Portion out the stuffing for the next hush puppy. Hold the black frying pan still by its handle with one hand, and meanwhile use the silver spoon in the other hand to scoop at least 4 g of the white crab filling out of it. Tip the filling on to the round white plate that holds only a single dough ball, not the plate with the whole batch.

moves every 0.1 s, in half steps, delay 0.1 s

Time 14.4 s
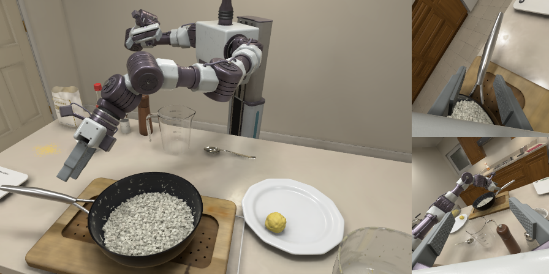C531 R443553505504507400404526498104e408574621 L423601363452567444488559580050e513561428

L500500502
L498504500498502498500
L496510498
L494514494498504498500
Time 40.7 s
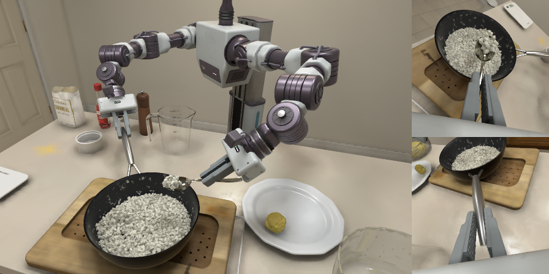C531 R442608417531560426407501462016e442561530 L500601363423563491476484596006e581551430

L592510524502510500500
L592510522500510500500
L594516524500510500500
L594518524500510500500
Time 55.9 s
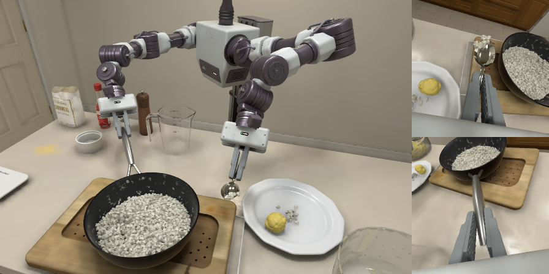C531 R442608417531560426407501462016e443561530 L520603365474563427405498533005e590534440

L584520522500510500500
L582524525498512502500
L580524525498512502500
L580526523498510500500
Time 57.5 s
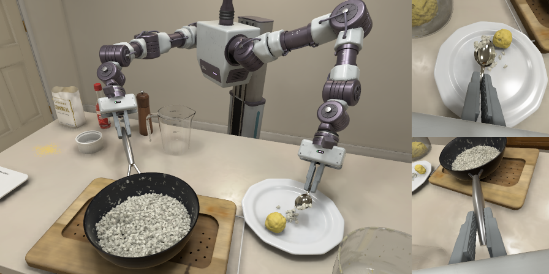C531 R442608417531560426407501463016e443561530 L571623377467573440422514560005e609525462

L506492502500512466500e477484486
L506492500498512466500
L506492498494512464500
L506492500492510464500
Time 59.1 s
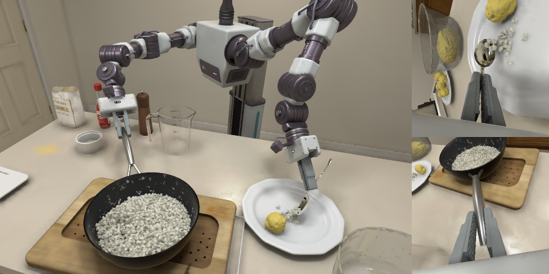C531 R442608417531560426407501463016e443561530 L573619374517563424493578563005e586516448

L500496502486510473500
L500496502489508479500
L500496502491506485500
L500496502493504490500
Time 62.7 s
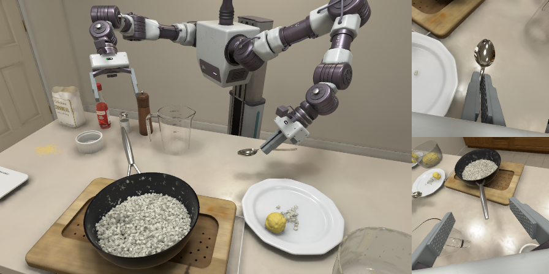C531 R436579434531560426407501462104e427547547 L542615416432573492489500599005e609517468

L448518596510536503500
L452522589510532503500
L455528579508528503500
L458534561506522502500
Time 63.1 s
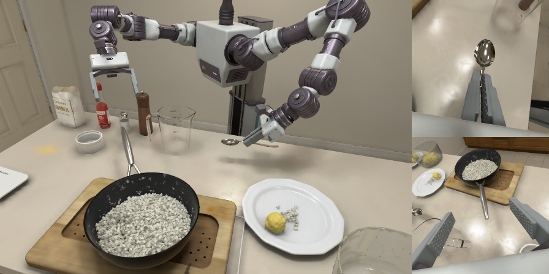C531 R436579434531560426407501462104e427547547 L531620434431571514513493599005e606518463

L463538545504516500500
L468538530502508500500
L475538520
L479532511
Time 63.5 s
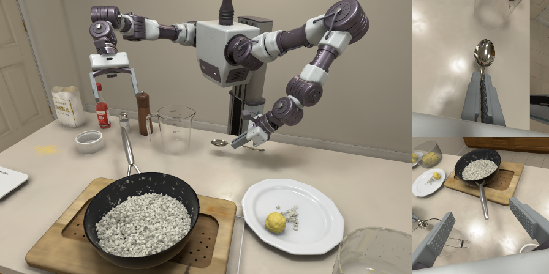C531 R436579434531560426407501462104e427547547 L524628443433571522522491597005e602524454

L481526509
L485520509
L486516507
L492510505
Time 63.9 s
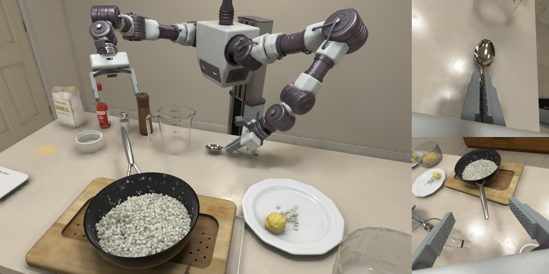C531 R436579434531560426407501462104e427547547 L520634444433571522522491597005e601530450

L496504504
L498500504
L500498504500500500522
hold
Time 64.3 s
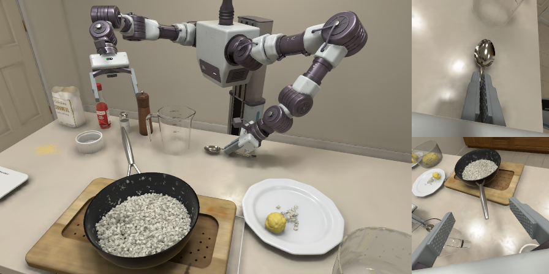C531 R436579434531560426407501462104e427547547 L519635444433571522522491597006e600532448

hold
hold
hold
hold
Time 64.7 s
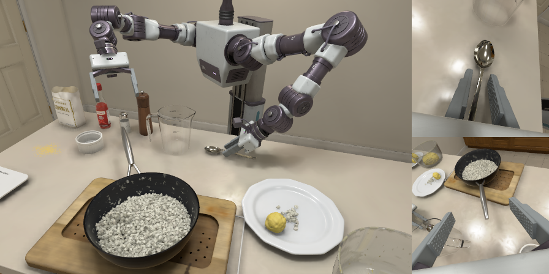C531 R436579434531560426407501462104e427547547 L519635444433571522522491597028e600532448

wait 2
L504494502
L506490500
L514482499
L520472497
L526460492
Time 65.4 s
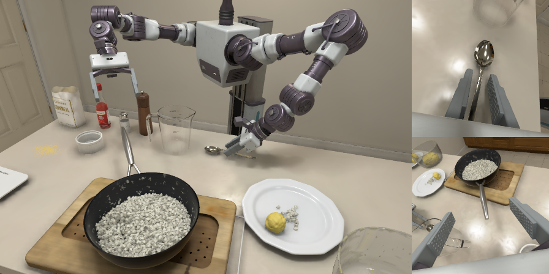C531 R436579434531560426407501462104e427547547 L520633444433571522522491597028e601530450

L525450488498504502522
L513446481494508502500
L492448472488512503500
L465454462482516503500
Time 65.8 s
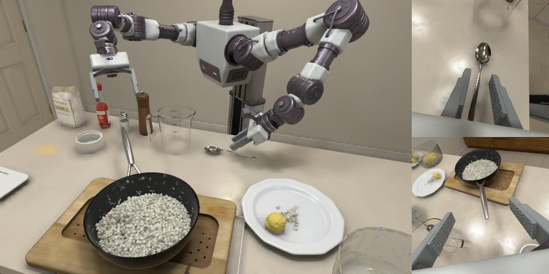C531 R436579434531560426407501462104e427547547 L525624441433570523525493597037e602523456

L445460456480520505500
L429462451476524506500
L421466451474526508500
L417466452475526510500
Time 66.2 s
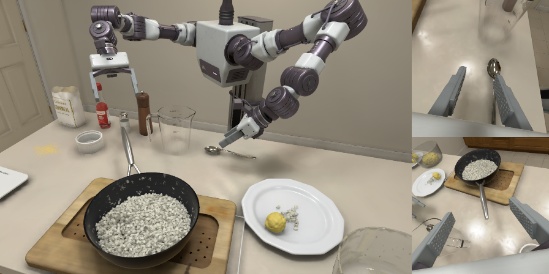C531 R436579434531560426407501462104e427547547 L514616432434572522538507592050e598522452

L417466452475526512500
L416466450475526512500
L416466450475526514500
L416466450477526516500
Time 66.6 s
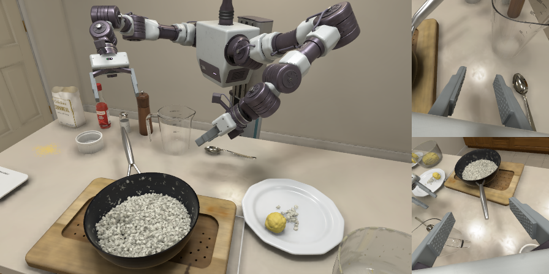C531 R436579434531560426407501462104e427547547 L497609421433571522554526580050e590527443

L417464452477526516500
L417464452477526518500
L415464452479526519500
L417466456479524519500
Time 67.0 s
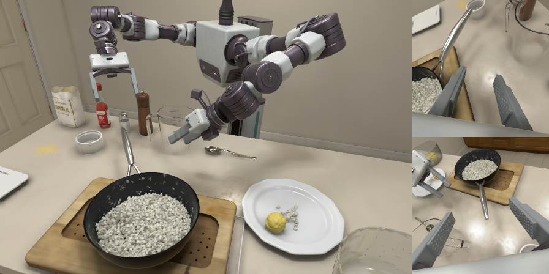C531 R436579434531560426407501462104e427547547 L479602410430567525564544563050e578532434

L419470459481524519500
L428482469485520517500
L436498478489516513500
L451510491491510509500
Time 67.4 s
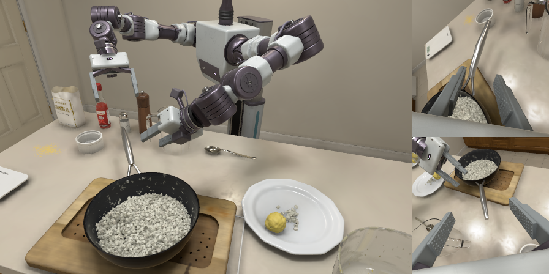C531 R436579434531560426407501462104e427547547 L462597401427561530567559545050e561533429

L466516500494506506500
L480514507
L488510507
L496506506
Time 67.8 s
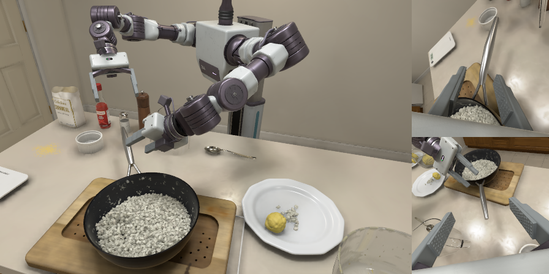C531 R436579434531560426407501462104e426547547 L454600399426559531567563539050e553537426

L500502504
hold
hold
L498502506
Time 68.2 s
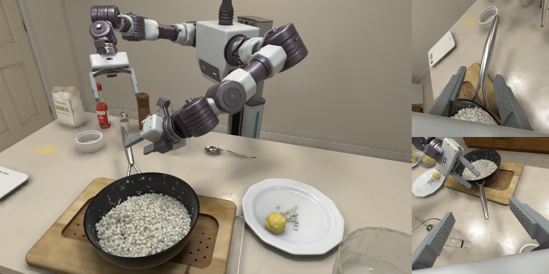C531 R436579434531560426407501462104e427547547 L453602399426559531567563539050e552537426

L495508508
L489516511
L483520513500502500500
L477526516
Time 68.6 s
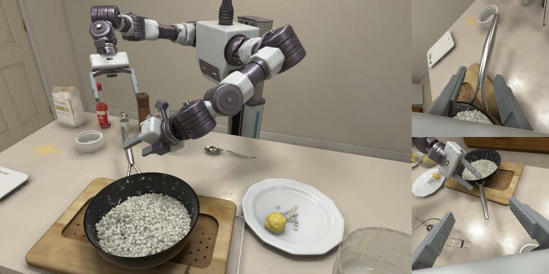C531 R436579434531560426407501462104e427547547 L451604400426559531567563539050e551538426

L473528516
L477524516
L481518513
L487508511
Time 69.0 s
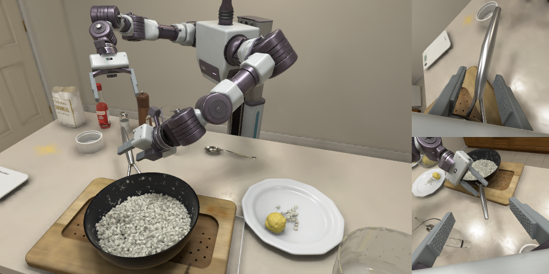C531 R436579434531560426407501462104e427547547 L446610403426559532567563539050e546541425

L493504509
hold
hold
hold
